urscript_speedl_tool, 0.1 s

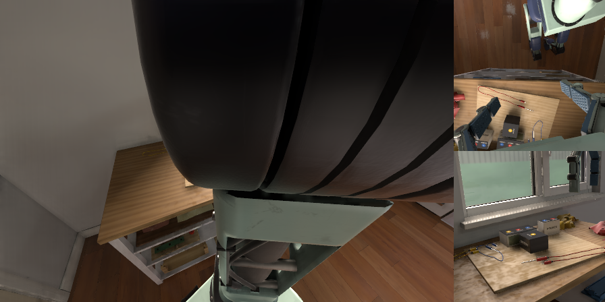R 57 310 416, 0 100 0, -76 0 -65, 138. Base. Camera 639, 0 62 79, 100 0 0

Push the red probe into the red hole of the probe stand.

speedl(in_tool([0.000, 0.000, 0.000, 0.00, 0.00, 0.00]), a=5)
rq_move(0)
set_base([0.189, -0.034, -0.46])
